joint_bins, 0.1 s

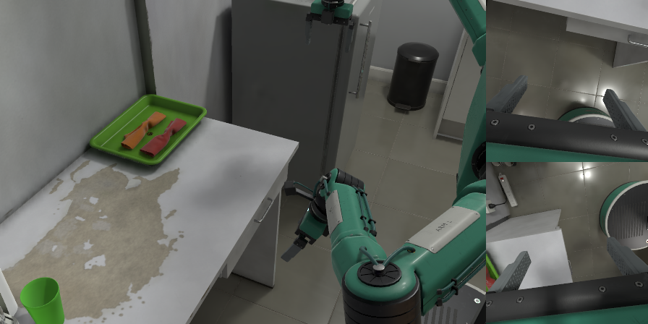R joints 130 48 -116 100 -64 91 -42, 565 -277 1073, 0 0 -100, -100 2 0, 110. L joints 103 67 -121 139 53 -68 81, 457 279 832, 42 -1 -91, -1 -100 0, 110. Torso joints 538. Base. Camera 260 1058 1692, 31 -72 -62, -92 -40 1

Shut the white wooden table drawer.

done
